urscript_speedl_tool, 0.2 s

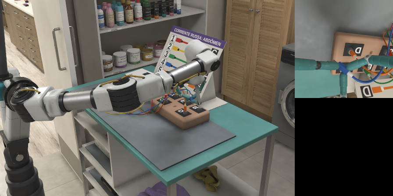R 167 692 1339, -2 93 36, -21 -35 91, 14, tips 0 -17 166, 11 6 166, -10 5 166. Base. Camera 832, -2 44 90, 100 4 0

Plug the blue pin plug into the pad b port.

speedl(in_tool([-0.124, 0.132, 0.101, -0.57, -0.03, 0.30]), a=5)
rq_move(255)
set_thumb([0.000, 0.000, 0.000])
set_index([0.000, 0.000, 0.000])
set_middle([0.000, 0.000, 0.000])
set_base([0.000, 0.000, 0.00])
